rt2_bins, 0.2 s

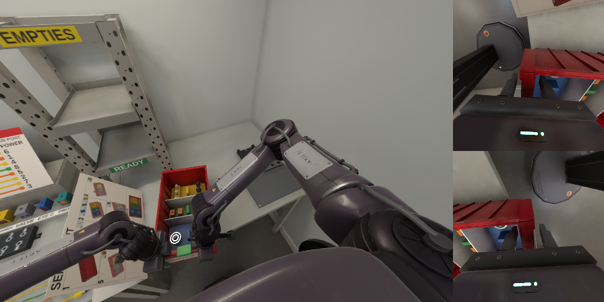R 300 -13 97, 4 15 -99, -97 24 0, 46. L 332 115 97, -4 -15 -99, 97 -24 -1, 46. Base. Head -24 45. Camera 131 -32 784, 64 -29 -71, -41 -91 0

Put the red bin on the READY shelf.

0 128 130 115 128 128 126 241 127 126 115 127 127 126 242 128 128 128 128 128
